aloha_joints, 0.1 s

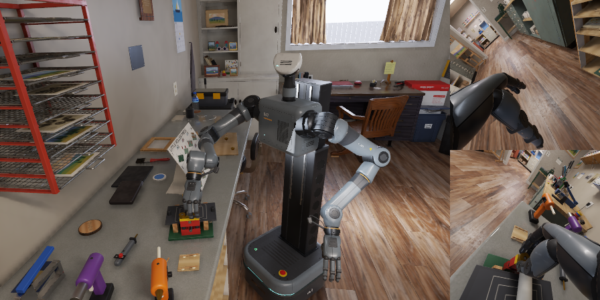R joints 58 27 -58 88 50 -61 23, 631 66 866, -1 0 -100, 72 69 0, 16, tips 17 29 123, 25 60 124, 6 64 125, -13 41 64. L joints -52 37 -9 116 -21 -43 84, 241 435 634, 0 -1 -100, -71 -70 1, 96, tips 17 13 122, 29 -106 123, 6 -107 125, -18 -107 121. Torso joints 604. Base. Camera 1057 925 1568, -51 -76 -41, -82 57 -4
[-0.912, 0.640, -0.165, 2.023, -0.365, -0.747, 1.461, 1.00, 0.017, 0.013, 0.122, 0.029, -0.106, 0.123, 0.006, -0.107, 0.125, -0.018, -0.107, 0.121, 1.006, 0.470, -1.006, 1.527, 0.868, -1.060, 0.396, 0.17, 0.017, 0.029, 0.123, 0.025, 0.060, 0.124, 0.006, 0.064, 0.125, -0.013, 0.041, 0.064, 0.604, 0.000, 0.000, 0.000]

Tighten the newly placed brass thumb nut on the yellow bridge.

[-0.912, 0.640, -0.165, 2.024, -0.367, -0.747, 1.462, 1.00, 0.017, 0.013, 0.122, 0.029, -0.106, 0.123, 0.006, -0.107, 0.125, -0.018, -0.107, 0.121, 0.980, 0.418, -1.024, 1.548, 0.612, -1.193, 0.783, 0.02, 0.020, 0.059, 0.111, 0.024, 0.045, 0.119, 0.006, 0.047, 0.117, -0.013, 0.041, 0.061, 0.605, 0.000, 0.000, 0.000]
